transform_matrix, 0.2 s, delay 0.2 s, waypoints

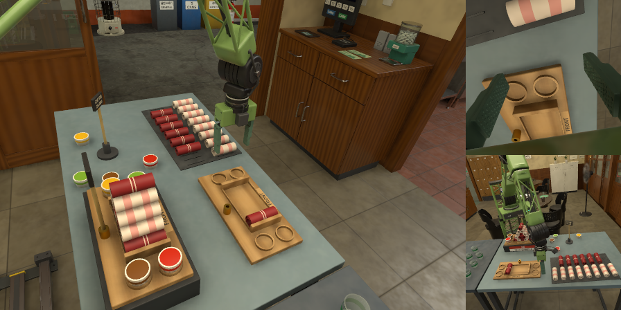R 901 -46 82, -1 -1 -100, 89 -46 0, 93. Base. Camera 255 -402 595, 70 38 -60, 53 -84 9
matrix: 0.458 0.889 -0.005 0.901 0.889 -0.458 -0.007 -0.046 -0.009 -0.002 -1.000 0.082; gripper: 0.093
base: 0.000 0.000 0.000

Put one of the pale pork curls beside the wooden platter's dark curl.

matrix: 0.450 0.893 -0.004 0.939 0.893 -0.450 0.002 0.002 0.000 -0.005 -1.000 0.061
